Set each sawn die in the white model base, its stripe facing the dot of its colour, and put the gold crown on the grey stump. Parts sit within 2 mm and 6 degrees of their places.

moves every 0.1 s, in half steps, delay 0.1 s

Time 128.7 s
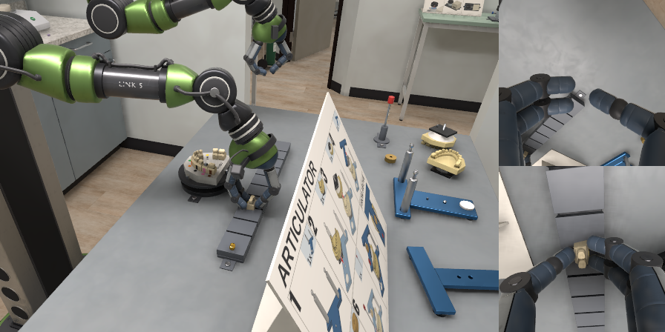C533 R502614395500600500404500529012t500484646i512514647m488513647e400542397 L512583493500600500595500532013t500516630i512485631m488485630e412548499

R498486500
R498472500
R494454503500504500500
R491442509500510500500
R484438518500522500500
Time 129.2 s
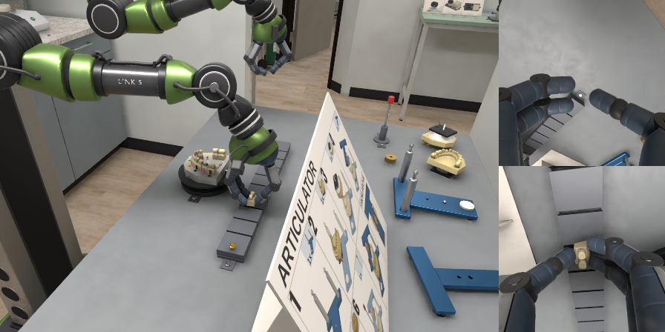C533 R502611395500600500404500529011t500485645i512514646m488513647e399542397 L512583493500600500595500532013t500516630i512485631m488485630e412548499

R479440526500534500500
R474448535500544500500
R469456541500548500500
R465464546500548500500
R461470548498548500500
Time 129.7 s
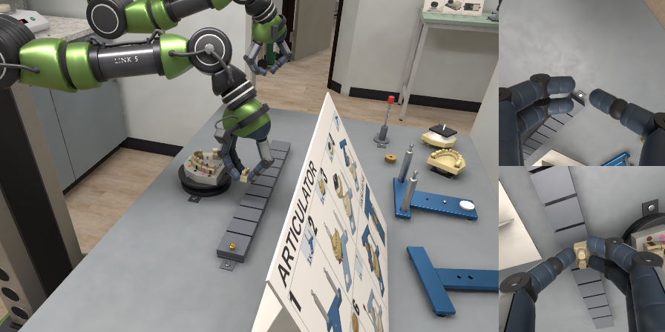C533 R497599401501600501415500553011t500485645i512514646m488513647e395544400 L512583493500600500595500532013t500516630i512485631m488485630e412548499

R460476550498550502500
R458482552500550502500
R460484554500550500500
R458488554500548500500
R458492554500548500500
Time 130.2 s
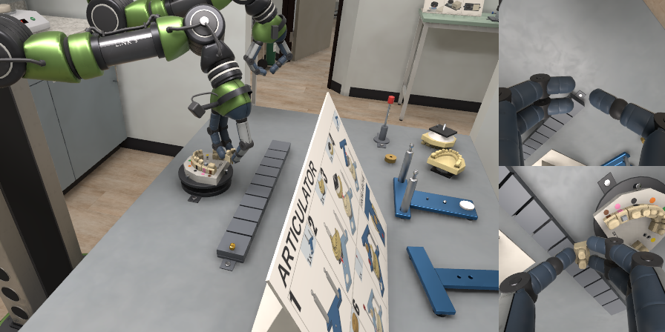C533 R490595410501600500435500576011t500485645i512514646m488513647e394544404 L512583493500600500595500532013t500516630i512485631m488485630e412548499

R458494554500548502500
R458498554500548502500
R458502554500548502500
R458510552500548502500
R461516548500546500500
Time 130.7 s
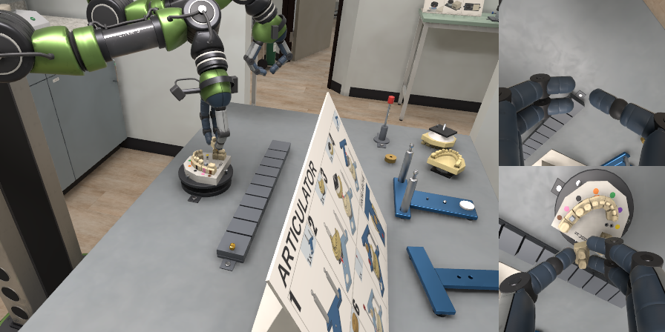C533 R481594423501600500468500595011t500485645i512514646m488513647e394543409 L512583493500600500595500532013t500516630i512485631m488485630e412548499

R470524537500536500500
R480528522500524500500
R489522509
R494512503502506502500
hold
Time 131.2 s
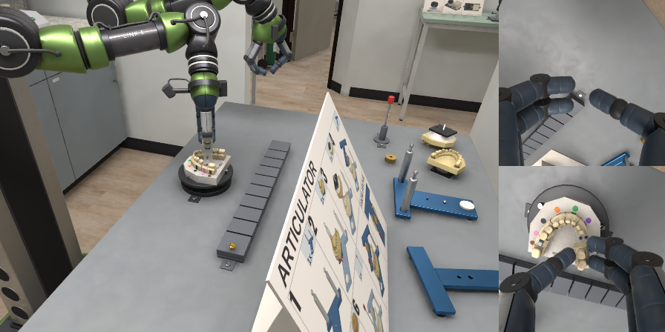C533 R477599428501600500487501599011t500485645i512514646m488513647e395543411 L512583493500600500595500532013t500516630i512485631m488485630e412548499

hold
R498500498500500500500
hold
R498502498500498500500
R498506500504496500500
R498510500506494503500
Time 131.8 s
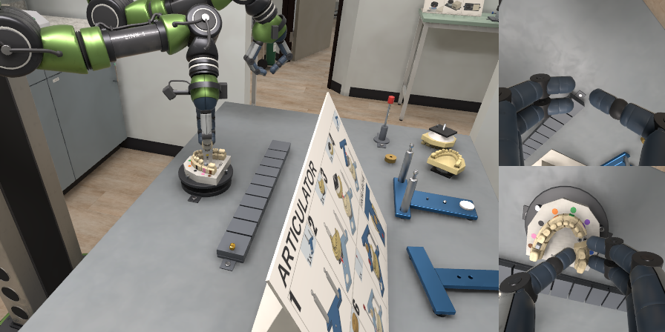C533 R477600429500600500488500599011t500485645i512514646m488513647e396542411 L512583493500600500595500532013t500516630i512485631m488485630e412548499

R498512500
R498512498
R498512498
R496512500
R496512500
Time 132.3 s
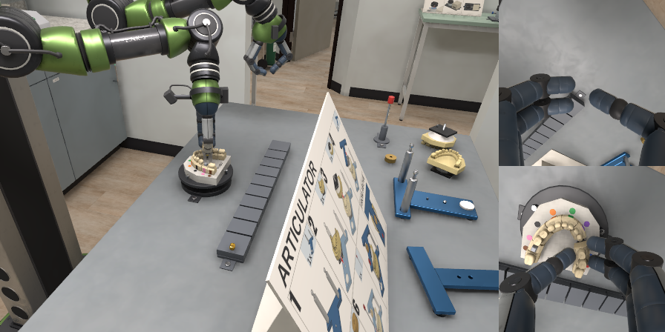C533 R477602429498600502485497599011t500485645i512514646m488513647e396542411 L512583493500600500595500532013t500516630i512485631m488485630e412548499

R496512500
R498512498
R498512498
R498512498
R498512500
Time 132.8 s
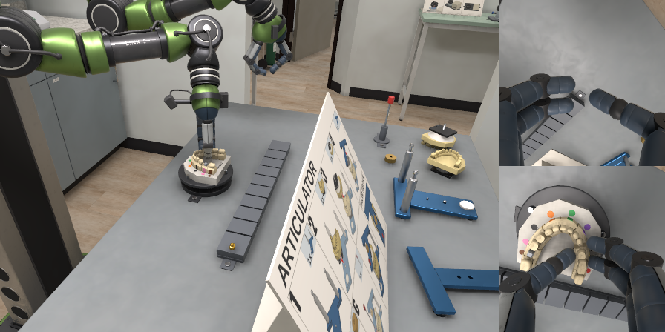C533 R477605429498600502485497599011t500485645i512514646m488513647e396542411 L512583493500600500595500532013t500516630i512485631m488485630e412548499

R498508500500500498500
hold
hold
hold
Rt500503499i500497499m500497499
